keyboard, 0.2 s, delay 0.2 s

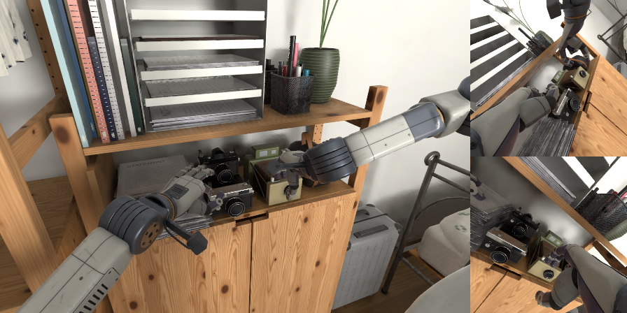R 131 374 582, -6 95 31, -18 -31 93, 58, tips 15 10 124, 24 83 125, 6 83 125, -10 40 66, -21 39 59. L -87 379 491, 8 83 56, -42 53 -73, 17, tips 60 -84 79, 23 -93 128, 4 -139 114, -17 -141 102, -39 -124 84. Base. Camera 520, 0 45 89, 100 0 0

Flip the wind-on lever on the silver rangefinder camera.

esc
